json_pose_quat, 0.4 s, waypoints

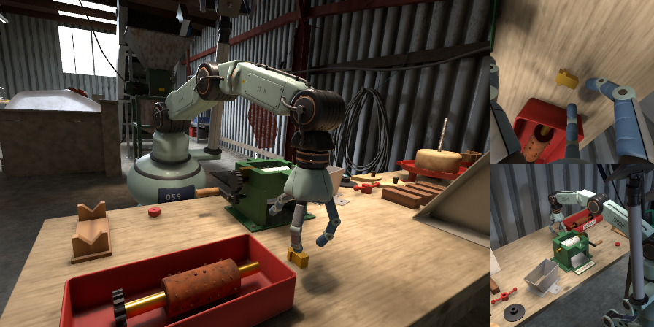R 656 93 61, 1 0 -100, 100 -1 1, 100, tips 0 -110 128, 28 16 147, -28 16 147. Base. Camera 996 -246 314, -85 48 -22, 49 87 5
{"arm": {"position": [0.656, 0.093, 0.061], "rotation": [0.001, 0.709, 0.705, 0.004], "gripper": 0.100, "thumb": [0.000, -0.110, 0.128], "index": [0.028, 0.016, 0.147], "middle": [-0.028, 0.016, 0.147]}, "base": [0.000, 0.000, 0.000]}

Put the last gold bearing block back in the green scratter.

{"arm": {"position": [0.648, 0.091, 0.029], "rotation": [0.001, 0.700, 0.715, 0.004], "thumb": [0.000, -0.116, 0.123], "middle": [-0.028, 0.015, 0.147]}}
